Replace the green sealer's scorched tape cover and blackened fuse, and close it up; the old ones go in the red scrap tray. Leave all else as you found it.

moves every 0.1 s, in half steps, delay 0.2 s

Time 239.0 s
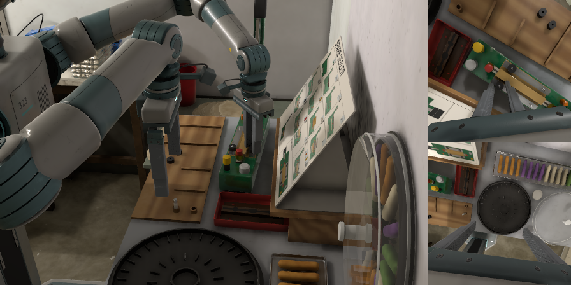C532 R472647457500600500489500401128e428598387 L520698556500600500434500575030e475605624

L498498500500358498500
L498498500500382500500e499476482
L498498500500424500500
hold
hold
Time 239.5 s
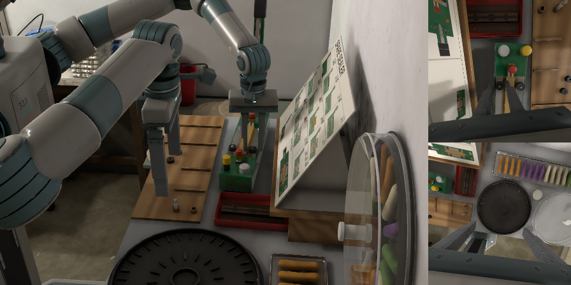C532 R472647457500600500489500401128e428598387 L520698556500600500400500490030e474600621

hold
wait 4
L497500503
hold
hold
hold
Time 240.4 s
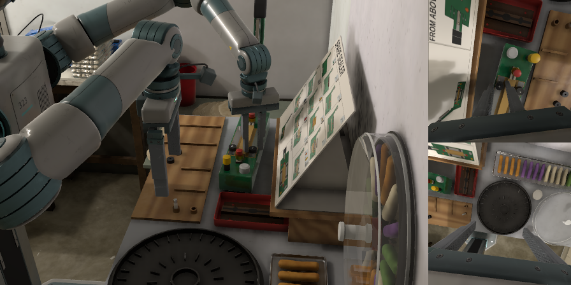C532 R472647457500600500489500401128e428598387 L520698556500600500402500481030e474599621

L498498500500500500484
hold
hold
hold
L498498500500508500493
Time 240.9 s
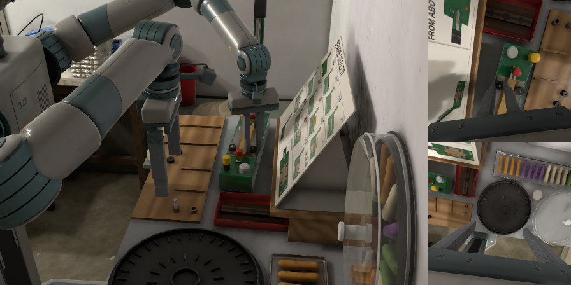C532 R472647457500600500489500401128e428598387 L520698556500600500402500481020e474600621

L498498500500546500500
L498498500500590500500
L498498500500622500500
L498498499500636500500
L498498499500640500500
L498498499500642500500e506528507
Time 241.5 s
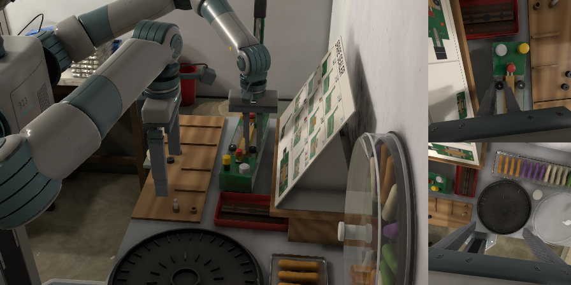C532 R472647457500600500489500401128e428598387 L520698556500600500405500530020e475603623

L496498501500642500500
L496498501500644500500
L496498501500644500500
L496498501500642502500e504520501
L496498501500642502500
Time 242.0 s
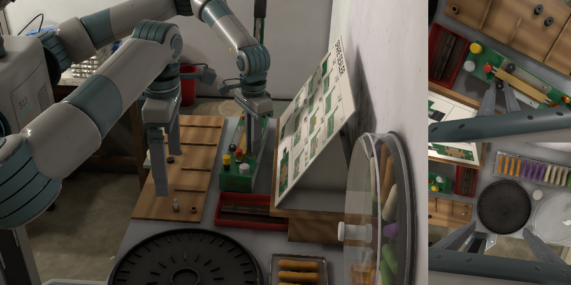C532 R472647457500600500489500401128e428598387 L520698556500600500475500597020e475609626

L496498501500642500500
L496498501500642500500
L496498501500642500500
L496498501502642500500e505516497
L496498501502644500500
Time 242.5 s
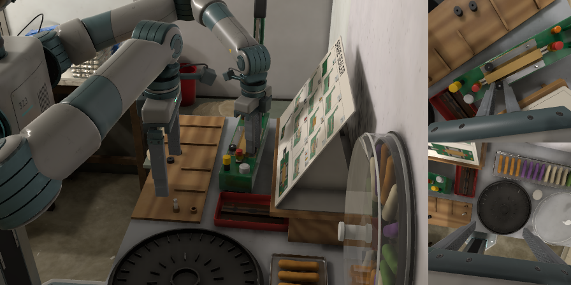C532 R472647457500600500489500401128e428598387 L520698556500600500570500572020e476613627

L496498501502644500500
L496498501500644500500
L498498500500642500500
L498498500500642500500e504518499
L499498502500642500500
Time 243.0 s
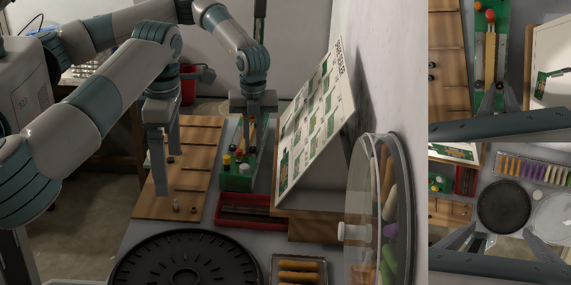C532 R472647457500600500489500401128e428598387 L520698556500600500597500478020e476616628

L499498502500642500500
L499498502502644500500e505514495
L498498500502638500500
L498498500502602500500
hold
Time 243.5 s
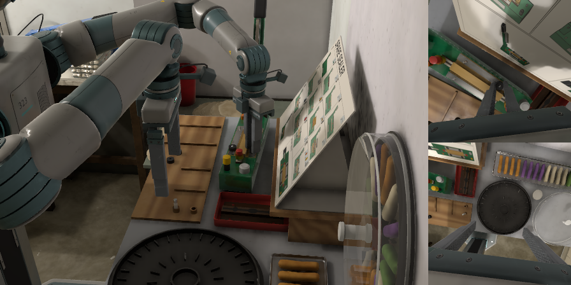C532 R472647457500600500489500401128e428598387 L520698556500600500534500406020e476619628

L498498500500524500500
hold
hold
hold
L498498500500546500500
